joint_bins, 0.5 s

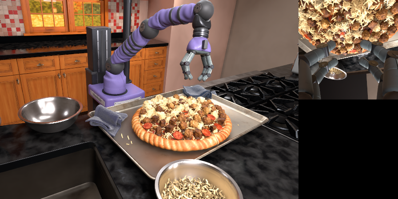R joints -13 42 -18 37 -1 89 -67, 702 8 221, 24 -23 -94, 40 91 -12, 42, tips 18 -29 147, 18 29 146, -18 28 146, -18 -28 146. Torso joints 505. Camera 1247 -636 488, -72 56 -42, 59 81 7

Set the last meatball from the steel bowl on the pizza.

128 126 128 128 128 130 128 84 128 128 128 128 128 128 128 129 128 128 128 128 128
